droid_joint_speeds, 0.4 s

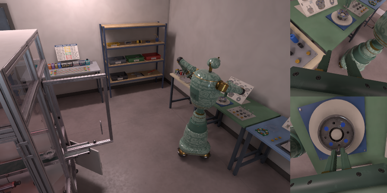R joints 74 10 -88 87 -143 106 -46, 430 4 967, 0 0 -100, 100 -2 0, 12. L joints 47 128 -93 115 -28 65 -144, 184 463 1078, 38 -66 -65, -86 -51 0, 40. Torso joints 420. Base. Camera -1528 -1557 2198, 35 80 -49, 92 -40 0

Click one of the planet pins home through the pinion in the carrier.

[-0.09, -0.02, -0.04, -0.09, -0.03, -0.11, 0.00, 1.00, 0.00, 0.00, 0.00, 0.00, 0.00, 0.00, 0.00, 0.64, 0.000, 0.000, 0.000, 0.000]
